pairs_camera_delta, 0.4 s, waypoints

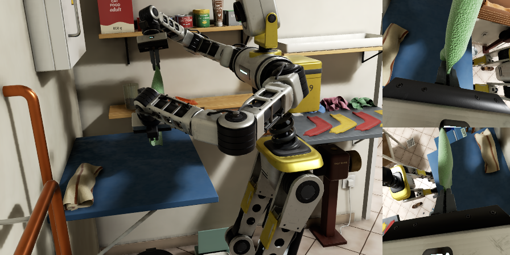R -130 -226 1432, 15 97 -19, -99 15 -1, 3. L -117 28 1219, -1 46 89, 100 -8 5, 4. Base. Camera 588, -5 -95 -31

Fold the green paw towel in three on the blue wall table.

R: position x=+12 y=+39 z=+26 rotation rx=-3.2 ry=-2.3 rz=+1.9 grip=+1 | L: position x=+24 y=-19 z=-31 rotation rx=-11.9 ry=-0.1 rz=-1.0 grip=+1 | base forward=+0 left=+0 turn_left=+0.0
